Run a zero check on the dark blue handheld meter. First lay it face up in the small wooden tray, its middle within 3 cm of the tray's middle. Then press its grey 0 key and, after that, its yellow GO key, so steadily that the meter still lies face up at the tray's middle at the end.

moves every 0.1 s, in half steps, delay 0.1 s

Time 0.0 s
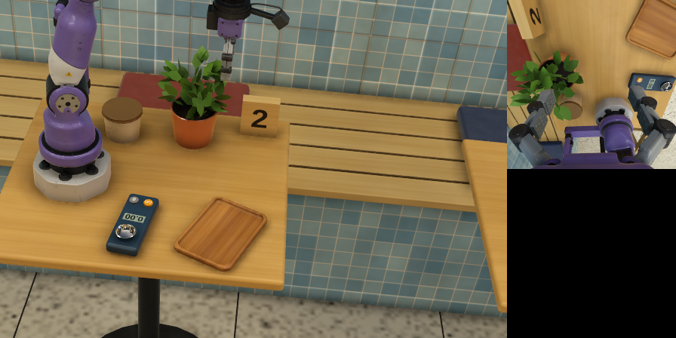C539 R507713588500600500494500400082

hold
R489504485500492500500
R472510465499478498500
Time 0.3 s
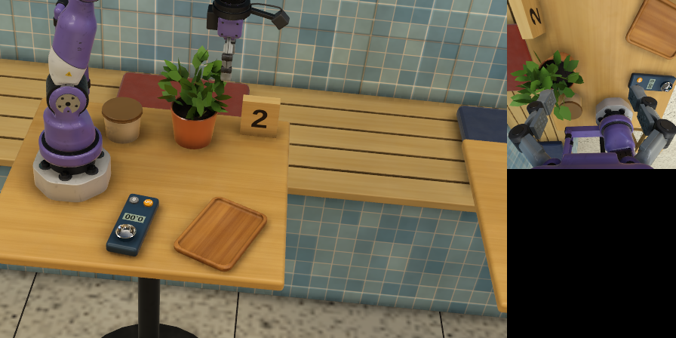C539 R507713588500600500495500400082

R456518444501464497500
R443526427499454498500
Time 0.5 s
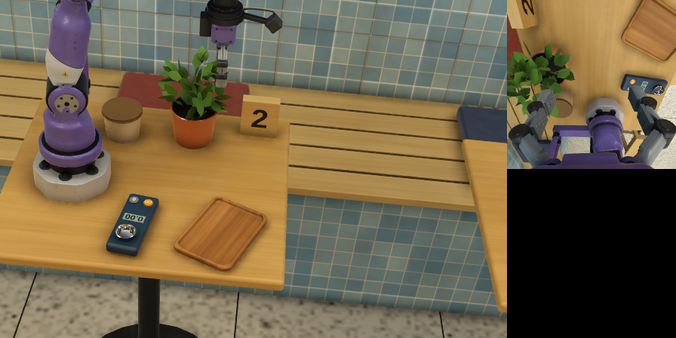C539 R503715583501600500506500400082

R438534421499450498500
R438540421499448498500
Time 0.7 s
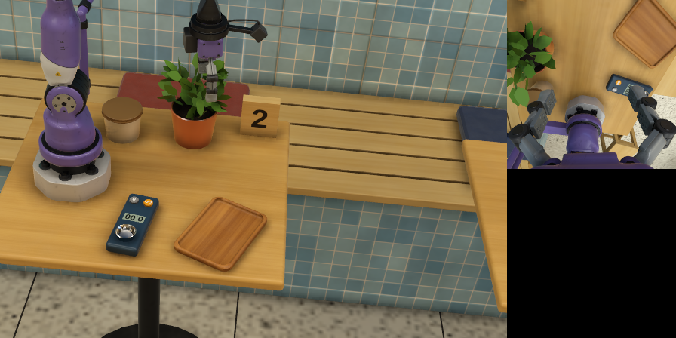C539 R496718574502600501524500403082

R441546422499448498500
R443552425499448498500
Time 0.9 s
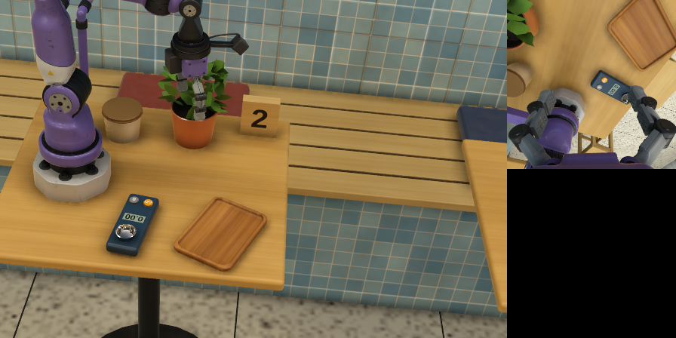C539 R490723566503600502543501410082

R443558427499448498500
R445564431499448498500
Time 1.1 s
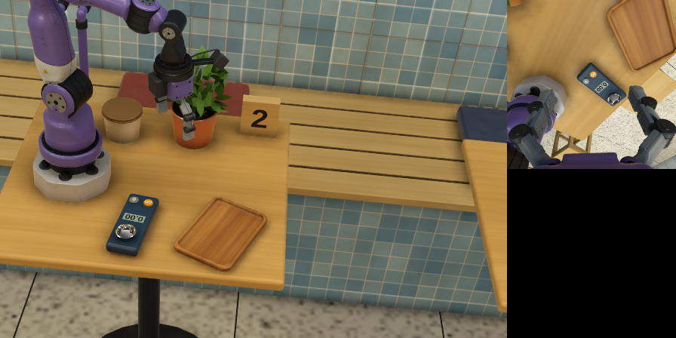C539 R483729557504600504560501420082

R449570434499448498500
R451574439498446501500
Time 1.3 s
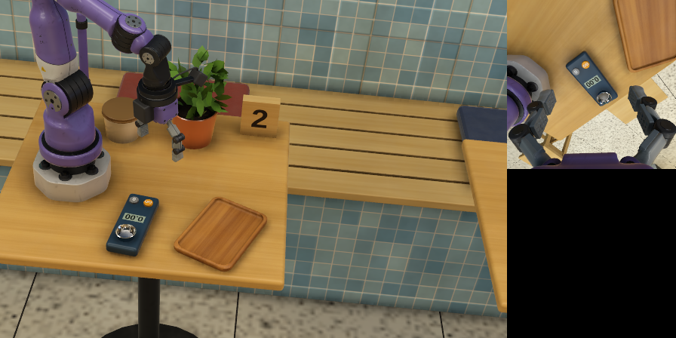C539 R477737550505600506575500434082

R456580445498448501500
R462584452499450498500
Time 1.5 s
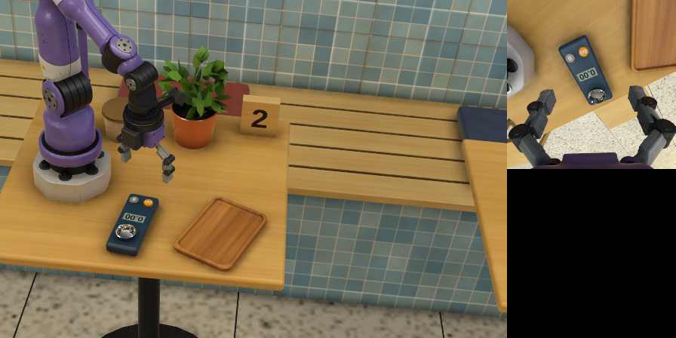C539 R472745544504600507587500450082

R469578464500456500500
R481562478498466501500
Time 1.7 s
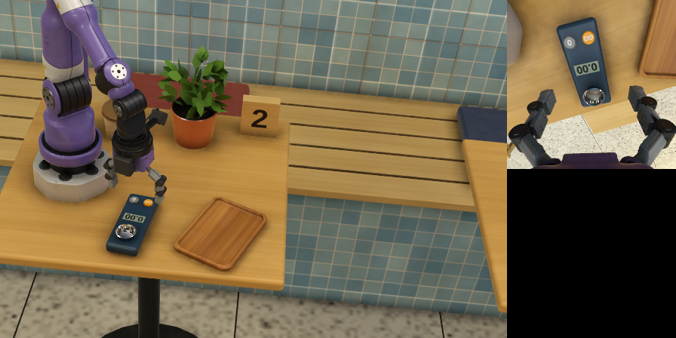C539 R468755539503600509594500467082

R490538487498480501500
R497514495498492501500
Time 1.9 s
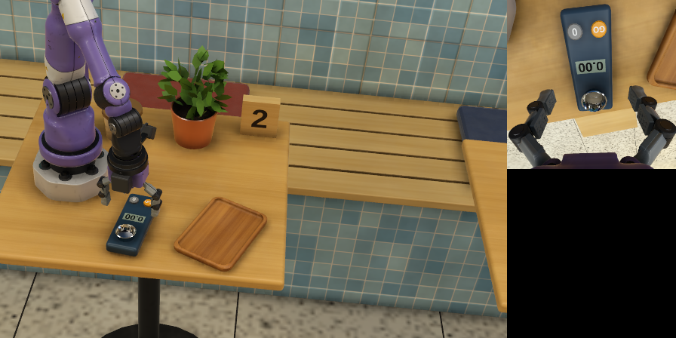C539 R467761537502600510597500478082

hold
R499500498
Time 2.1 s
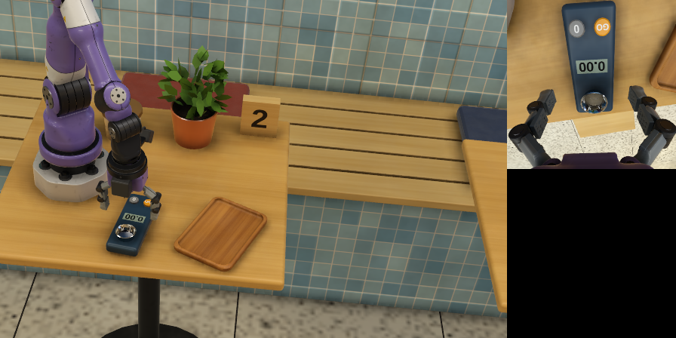C539 R467762537502600509598500479082

hold
hold
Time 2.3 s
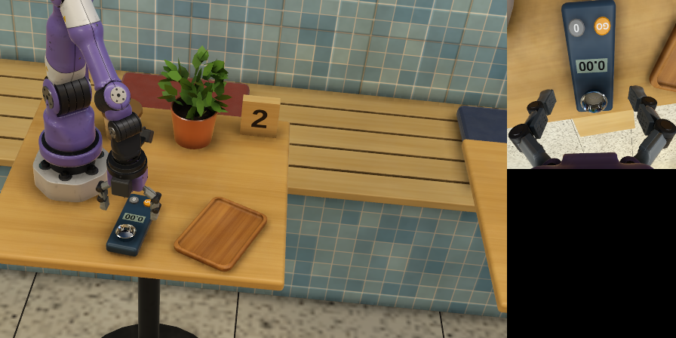C539 R466762536502600509598500479082

R503508507
R506520517
R505530520500498500500
